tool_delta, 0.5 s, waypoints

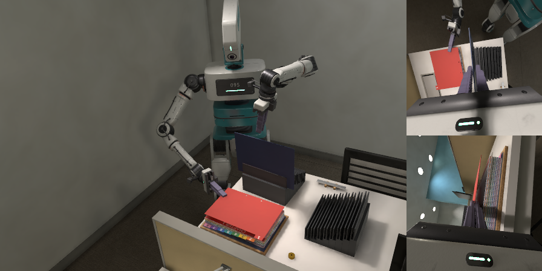R -15 1071 1269, 50 0 -86, 0 100 0, 0. L 175 757 1330, -16 97 16, 58 -4 81, 11. Base. Camera 1891, -5 50 87, 99 11 0

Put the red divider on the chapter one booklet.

R500506501498499493499 L503494521498498505500 B500500500
